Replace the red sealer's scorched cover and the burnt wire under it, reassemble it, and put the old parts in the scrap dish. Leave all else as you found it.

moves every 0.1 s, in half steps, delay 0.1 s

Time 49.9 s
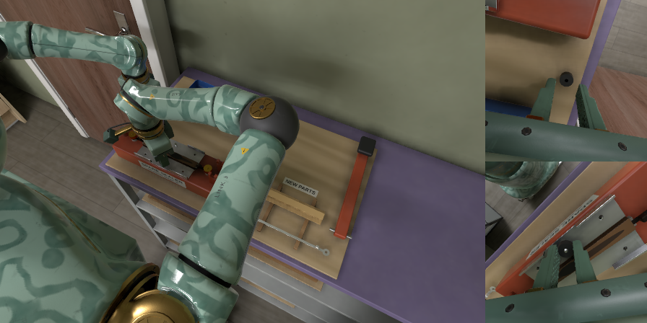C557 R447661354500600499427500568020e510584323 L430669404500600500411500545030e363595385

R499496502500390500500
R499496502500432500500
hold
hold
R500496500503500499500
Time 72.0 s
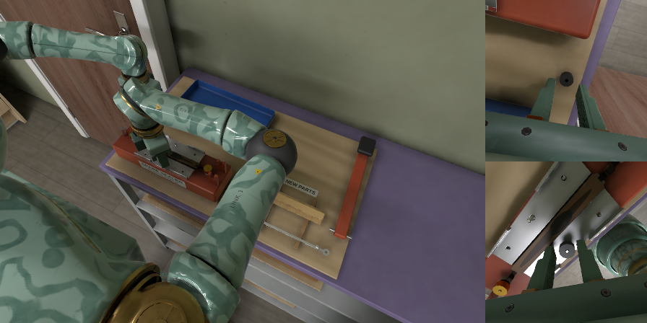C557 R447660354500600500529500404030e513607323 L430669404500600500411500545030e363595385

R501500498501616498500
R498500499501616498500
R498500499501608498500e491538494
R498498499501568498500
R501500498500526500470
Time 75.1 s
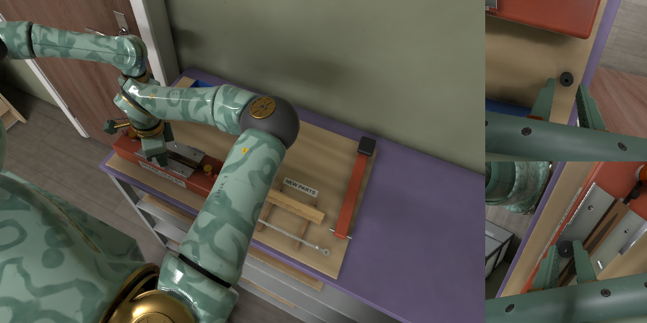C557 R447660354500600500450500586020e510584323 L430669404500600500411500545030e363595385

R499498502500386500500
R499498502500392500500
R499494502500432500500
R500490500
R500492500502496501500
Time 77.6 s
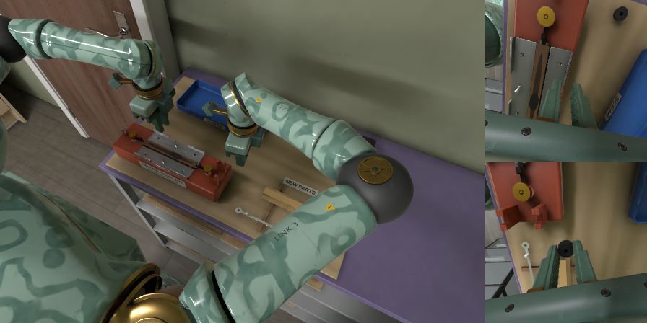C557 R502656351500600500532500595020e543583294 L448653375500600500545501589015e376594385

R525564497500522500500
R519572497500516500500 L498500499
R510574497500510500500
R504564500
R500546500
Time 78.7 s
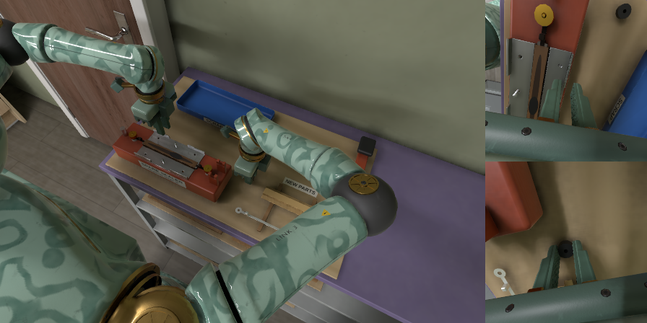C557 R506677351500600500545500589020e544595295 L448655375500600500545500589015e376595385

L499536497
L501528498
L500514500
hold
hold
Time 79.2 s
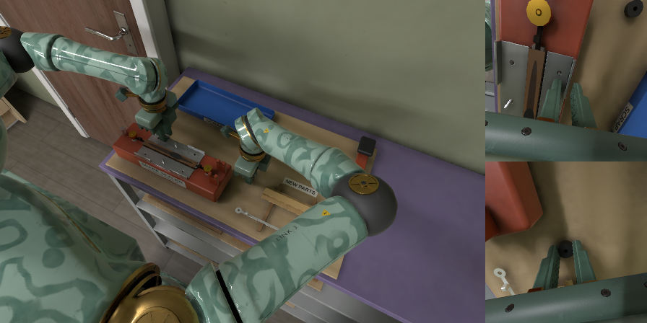C557 R506677351499600500545500589020e544595295 L448662375499600500545500589015e376599385

R499500497501500498510 L501498498500500500485
hold
R500498500500500500500
hold
R500496500
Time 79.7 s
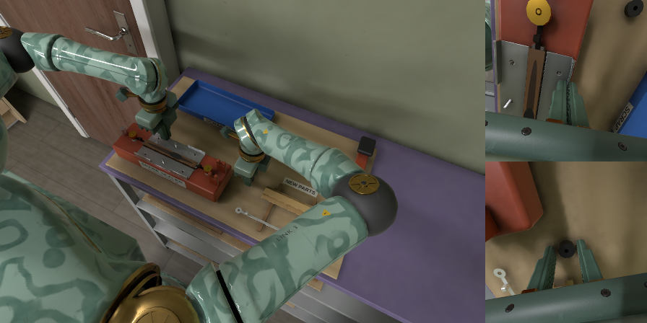C557 R506677351500600500545500589030e544595295 L448662375499600500545500589002e377599385

R498484499 L500486500
R498472499 L500474500
R500466500 L500464500
R500468500 L498462499
R499480497 L499476497
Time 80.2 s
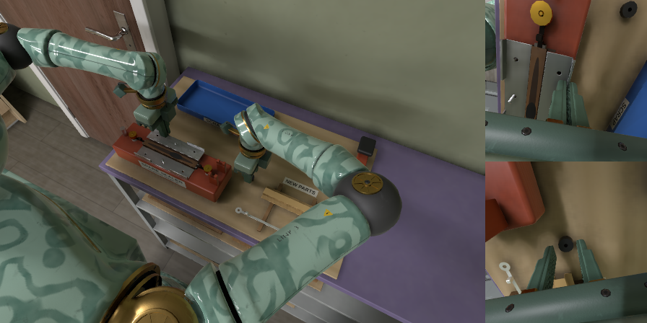C557 R506672351500600500545500589030e544592294 L448656375499600500545500589002e376595385

hold
L500498500
hold
R498494499 L499498502500496500500
R496472500 L494498519500480500500
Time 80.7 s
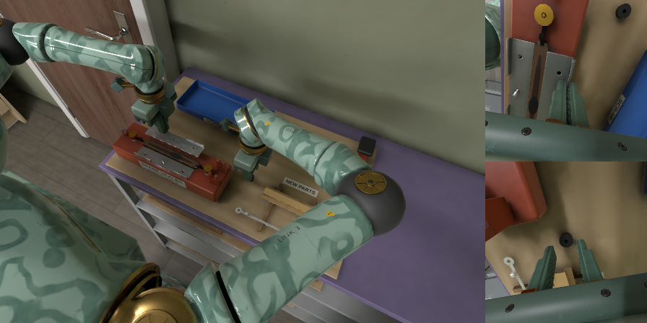C557 R506670351500600500545500589030e544591294 L448654375499600500545500589002e376594385

R491446501 L487500542501460498500
R485434500 L479506569501434498500
R476436501500500500485 L475512587500416500500
R466442504 L473518599500406500500
R457452504 L473520599502406501500
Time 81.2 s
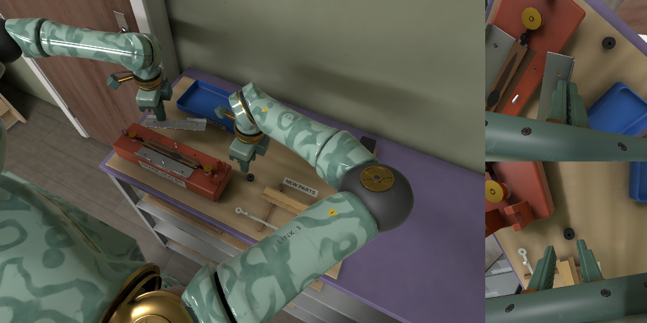C557 R502656351500600500545500589014e543583294 L443656392500600499491501600002e371593385

R444460505 L473522593502412501500
R431468505 L475524583503420499500
R417478507 L480526570503432499500
R404486509 L484528560502442501500
R392490510 L488530547502454501500
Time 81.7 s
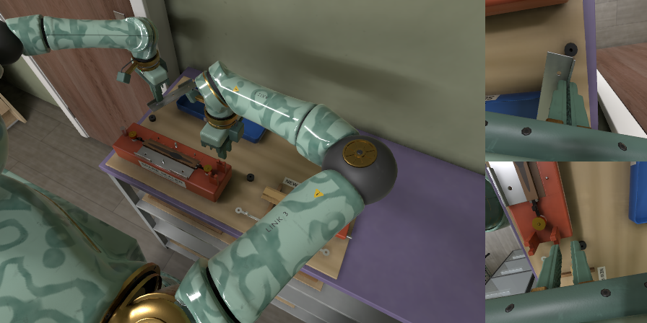C557 R484647353500600500545500589015e534579305 L437663414500600499426500567002e372596385

R383488511 L489534537503464499500
R379490511 L493536523501476498500
R380496510 L495540513500486500500
R390504510 L498540506502494501500
R404512509 L499536502
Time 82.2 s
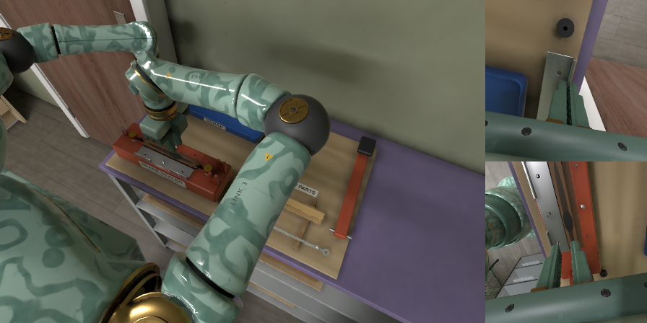C557 R452645355500600500545500589015e512578321 L435673422500600499411500545002e375602385

R426520507 L501520498501500498500
R445530503 L501506498
R469538502
R487540501
R497524501
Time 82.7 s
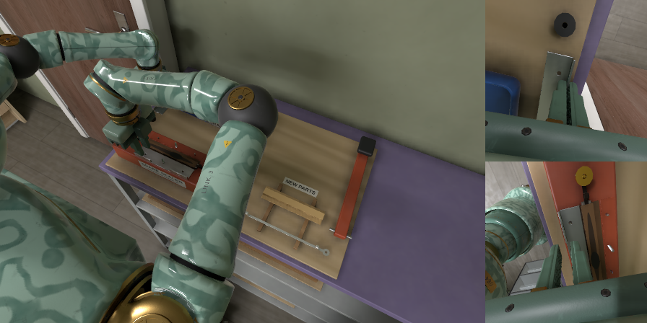C557 R436653356500600500545500589015e501584327 L435677423500600500411500545002e375603385

R500508500
hold
hold
R501516498 L501500498
R502532496
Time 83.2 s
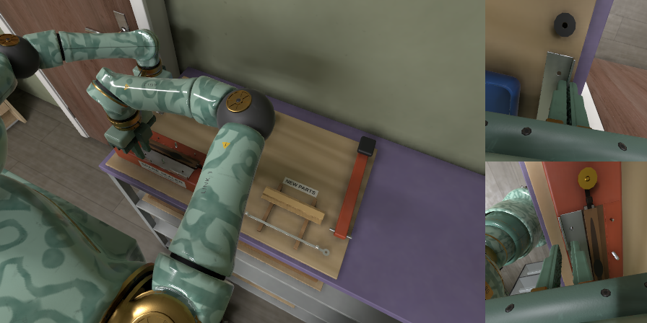C557 R436657356500600500545500589015e501586327 L435677423500600500411500545002e375603385

R502534496 L501498498
R501526498
R501514498
R501502498501500498485 L501500498500500500512
hold
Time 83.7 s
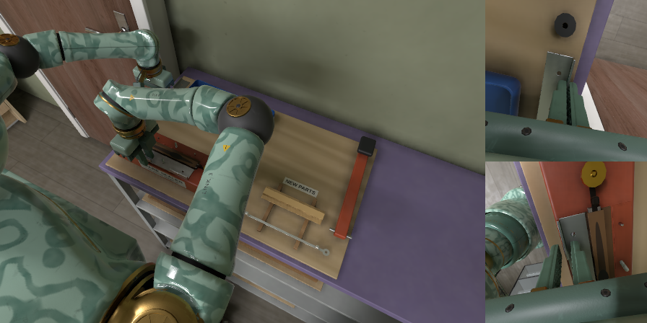C557 R436662356500600500545500589005e501589328 L435677422500600500411500545009e375603385

hold
L500498500
R500494500
R500474500
R503450499 L499494497
R514440497 L500476496
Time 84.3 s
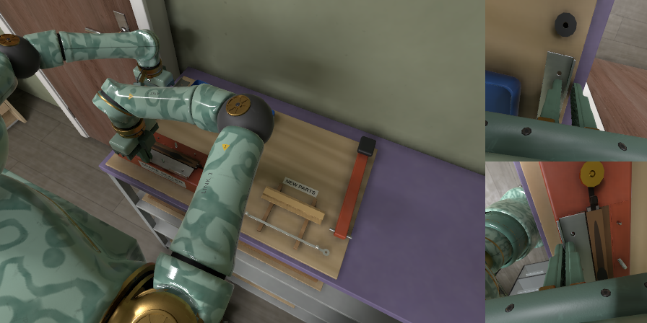C557 R436659356500600500545500589002e502586327 L435677422500600499411500545014e375603385

R529442497 L501458492500504500500
R553454498 L505452478500518500500
R574470498 L506452459500532500515
R596484498 L510454437500548500500
R611494497 L513454419500562500500
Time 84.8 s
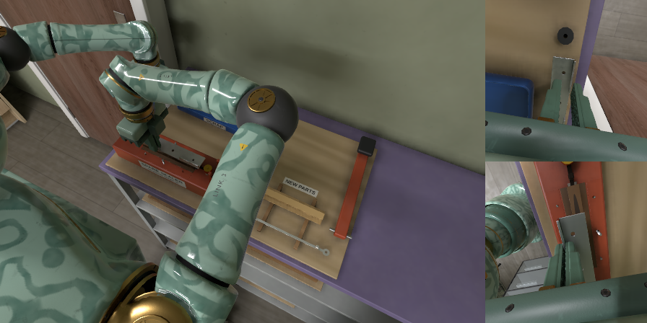C557 R450647356500600500545500590002e515579320 L436666416500600500420500560029e370597386

R622502498500502500500 L517454399497576501500
R626508497 L517456388497586501500
R628514498498500499500 L519458383500592500500
R628514498 L520462381500592500500
R628514498 L519468385497588501500
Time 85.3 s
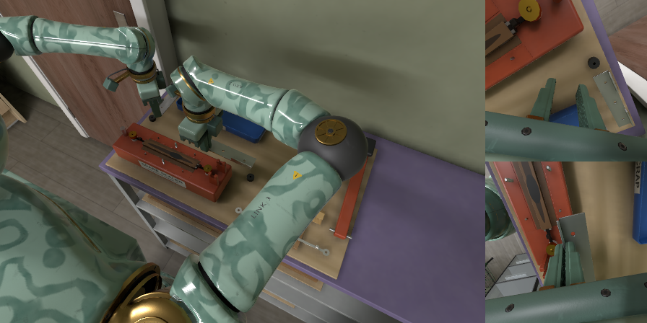C557 R484649356499600500545500589002e535580303 L441654388500600501483499599029e369592385

R628514498 L515476394497582501500
R626518499 L512490416497564501500
R621524499 L510504439497546501500
R612532500 L506520464497528501500
R600540499 L501530481500514500500
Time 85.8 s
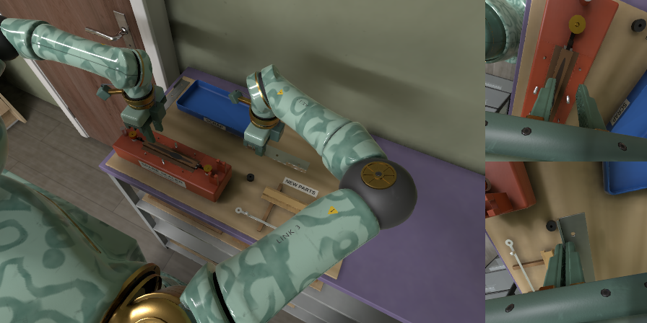C557 R518655357499600500545500589002e545584290 L444652366500600500542500591029e375593385

R581548498 L499522493
R561554499
R541562499
R526566500
R512560498
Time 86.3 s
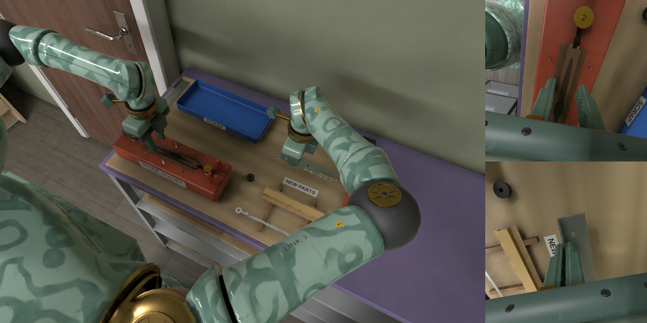C557 R536670357500600500545500589002e547593289 L445655365500600500545500589029e375595385

R503548499
R500528500
hold
hold
hold
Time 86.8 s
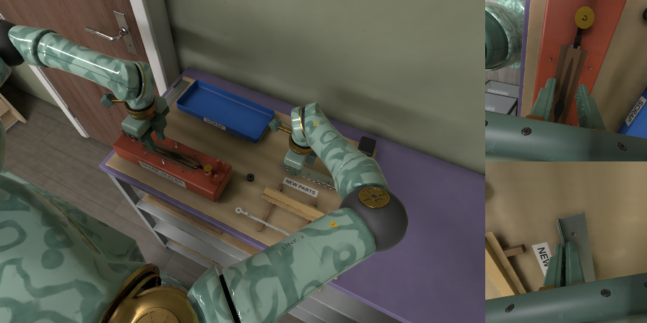C557 R537678357500600500545500589002e547596290 L444655364500600500545500589029e375595385

hold
R498502499 L500516500
R498500499 L500532500
R498498499 L500534500
L500526500
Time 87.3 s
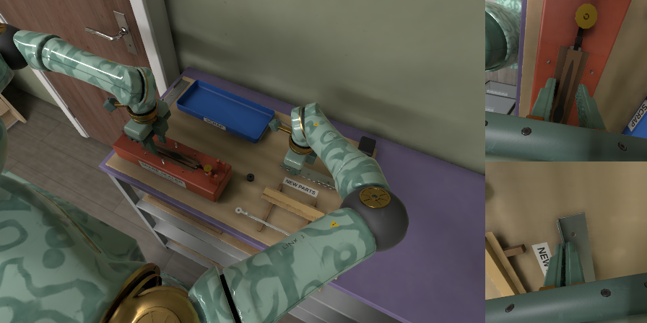C557 R537678357500600500545500589002e547596290 L445661365500600500545500589029e375598385

L500514500
R500500500500500500512 L498504499500500500483
hold
hold
hold
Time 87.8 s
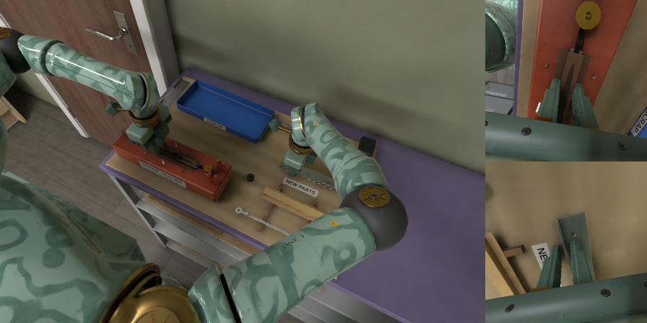C557 R537678358500600500545500589014e547596290 L444663365500600500545500589018e375600385

R499496497 L500496500
R499484497 L500476500
R498472499 L502454501
R498466499 L505452509
R500466500 L511460520
R500480500 L520474541501500498500
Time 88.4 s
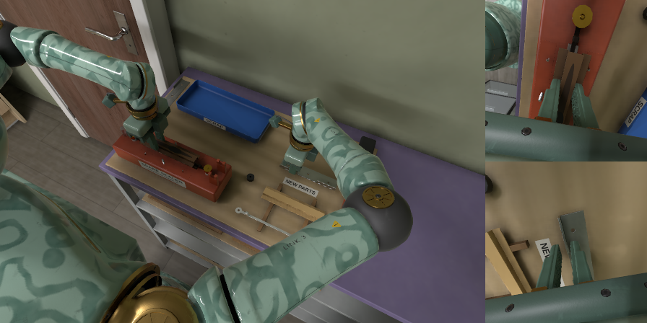C557 R536672357500600500545500589014e547593289 L445654366500600500545500589018e376593385

L529486561503502497500
L542498584505502498500
L551506598505502498500
L555514609506502496500
L556520611508502497500
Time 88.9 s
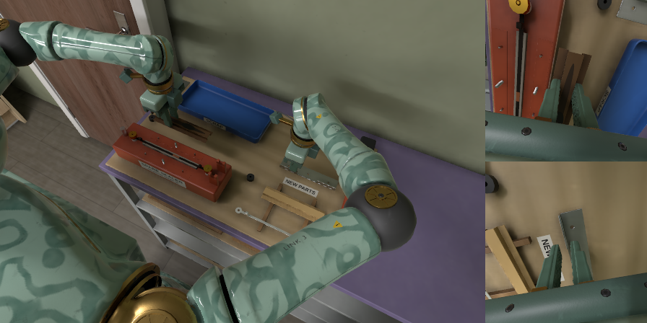C557 R537671357500600500545500589014e547592289 L456653387501600502547498588018e384597384

L552526605508504497500
L548528595508504497500
L538532576
L529536557505500498500
L516540535505500498500
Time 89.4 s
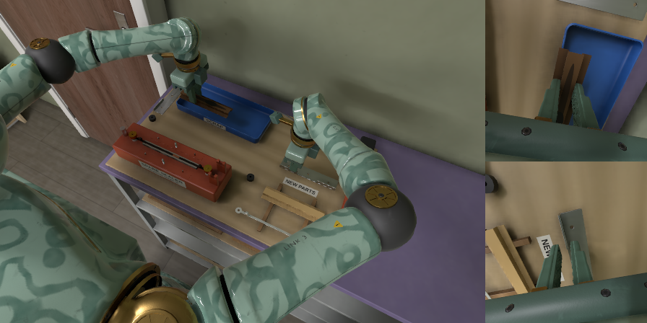C557 R537671357500600500545500589014e547592289 L468660412503600505548494587018e402604378

L507538516
L502524505
hold
hold
hold
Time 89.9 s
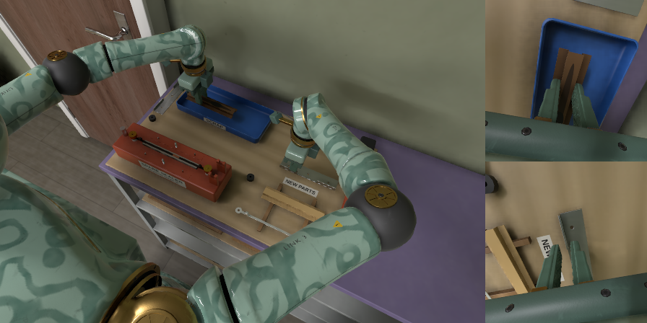C557 R536671357500600500545500589014e547592289 L470666416504600507548492587018e404607377

hold
hold
L497522497
L497544497
L499548497
L498536499
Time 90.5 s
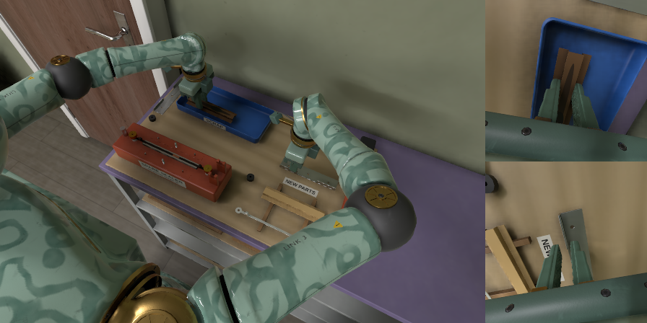C557 R536671357500600500545500589014e547593289 L470674415504600507548492587018e405611376

L499520497
L498506499500500500512
hold
hold
L501502498
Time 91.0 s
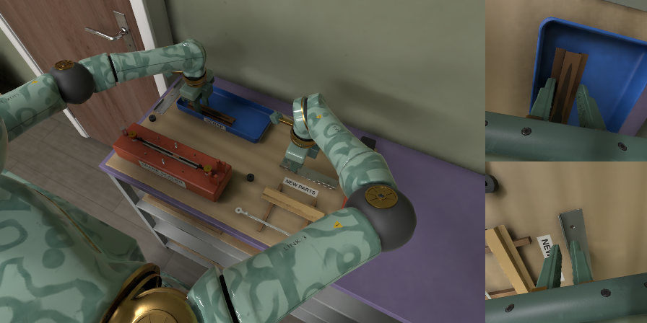C557 R536671357500600500545500589014e547592289 L469676415504600507548492587030e405613375

R496496498500504500500 L501496498
R484484498500526500500 L501474498
R467470495500554500500 L498448499501504498500
R450462491500580500500 L490440492502516501500
R437462490500598500513 L482448482501534503500
